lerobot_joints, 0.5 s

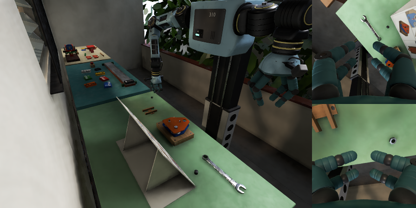R joints 51 80 -111 124 -139 49 -15, 232 -312 84, 0 0 -100, -18 -98 0, 20, tips 19 -18 109, 19 18 109, -19 18 109, -19 -17 109. L joints 74 121 -72 136 -81 87 -21, 260 429 383, 0 0 -100, 79 -61 0, 30, tips 19 23 131, 19 -23 131, -19 -23 131, -19 23 131. Torso joints 933. Base. Camera 746 645 620, -41 -76 -50, -88 48 -2
{"right_j1.pos": 51.1, "right_j2.pos": 80.2, "right_j3.pos": -111.2, "right_j4.pos": 124.4, "right_j5.pos": -138.9, "right_j6.pos": 49.3, "right_j7.pos": -15.1, "right_grip.pos": 18, "right_thumb_x.pos": 18.6, "right_thumb_y.pos": -17.9, "right_thumb_z.pos": 108.8, "right_index_x.pos": 18.6, "right_index_y.pos": 18.0, "right_index_z.pos": 108.8, "right_middle_x.pos": -18.6, "right_middle_y.pos": 17.6, "right_middle_z.pos": 109.2, "right_ring_x.pos": -18.6, "right_ring_y.pos": -17.2, "right_ring_z.pos": 109.1, "left_j1.pos": 74.3, "left_j2.pos": 120.9, "left_j3.pos": -71.7, "left_j4.pos": 135.9, "left_j5.pos": -81.2, "left_j6.pos": 87.4, "left_j7.pos": -21.4, "left_grip.pos": 27, "left_thumb_x.pos": 18.5, "left_thumb_y.pos": 23.2, "left_thumb_z.pos": 130.8, "left_index_x.pos": 18.6, "left_index_y.pos": -23.2, "left_index_z.pos": 130.9, "left_middle_x.pos": -18.6, "left_middle_y.pos": -23.0, "left_middle_z.pos": 130.9, "left_ring_x.pos": -18.6, "left_ring_y.pos": 23.0, "left_ring_z.pos": 130.7, "t1.pos": 933.4, "forward.pos": 0.0, "left.pos": 0.0, "turn_left.pos": 0.0}

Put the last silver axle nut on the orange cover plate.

{"right_j1.pos": 49.3, "right_j2.pos": 87.9, "right_j3.pos": -114.0, "right_j4.pos": 116.0, "right_j5.pos": -134.9, "right_j6.pos": 36.5, "right_j7.pos": -54.2, "right_grip.pos": 18, "right_thumb_x.pos": 18.6, "right_thumb_y.pos": -17.9, "right_thumb_z.pos": 108.9, "right_index_x.pos": 18.6, "right_index_y.pos": 17.7, "right_index_z.pos": 108.7, "right_middle_x.pos": -18.6, "right_middle_y.pos": 17.4, "right_middle_z.pos": 109.0, "right_ring_x.pos": -18.6, "right_ring_y.pos": -17.2, "right_ring_z.pos": 109.1, "left_j1.pos": 74.3, "left_j2.pos": 120.9, "left_j3.pos": -71.7, "left_j4.pos": 135.9, "left_j5.pos": -81.3, "left_j6.pos": 87.4, "left_j7.pos": -21.3, "left_grip.pos": 27, "left_thumb_x.pos": 18.5, "left_thumb_y.pos": 23.1, "left_thumb_z.pos": 130.9, "left_index_x.pos": 18.6, "left_index_y.pos": -22.5, "left_index_z.pos": 130.9, "left_middle_x.pos": -18.6, "left_middle_y.pos": -23.1, "left_middle_z.pos": 130.9, "left_ring_x.pos": -18.6, "left_ring_y.pos": 22.3, "left_ring_z.pos": 130.8, "t1.pos": 933.4, "forward.pos": 0.2, "left.pos": 0.0, "turn_left.pos": 0.0}
